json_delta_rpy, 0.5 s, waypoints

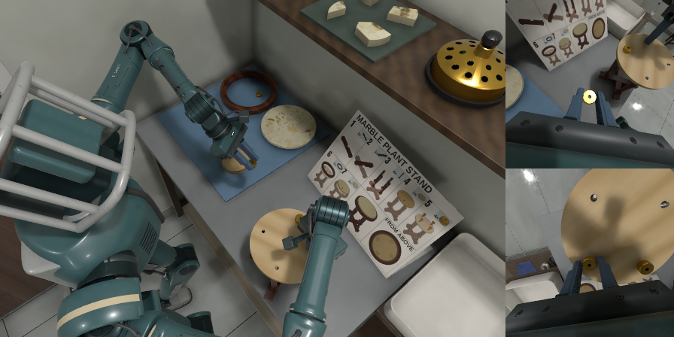R 497 -172 229, -1 -1 -100, -30 95 0, 30. L 423 111 268, 50 -42 -76, -64 -77 0, 22. Base. Camera 257 -426 1073, 17 53 -83, 95 -31 -1

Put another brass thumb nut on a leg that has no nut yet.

{"right": {"position": {"x": 0.0, "y": -0.1, "z": -0.2}, "rotation": {"roll": -0.1, "pitch": -0.9, "yaw": -53.3}, "grip": 0.17}, "left": {"position": {"x": -0.1, "y": 0.1, "z": 0.2}, "grip": 0.00}, "base": {"forward": -0.1, "left": 0.0, "turn_left": 0.0}}
